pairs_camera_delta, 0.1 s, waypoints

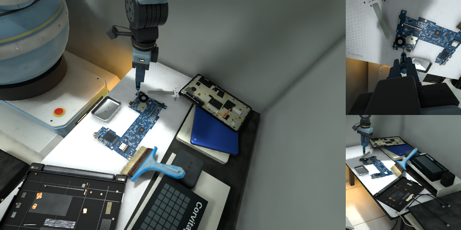R -111 -134 611, -21 54 82, 0 84 -55, 17. Camera 595, 17 -54 -82

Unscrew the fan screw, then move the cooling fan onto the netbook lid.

position x=-2 y=+3 z=-3 rotation rx=-6.9 ry=+22.5 rz=+34.1 grip=-17
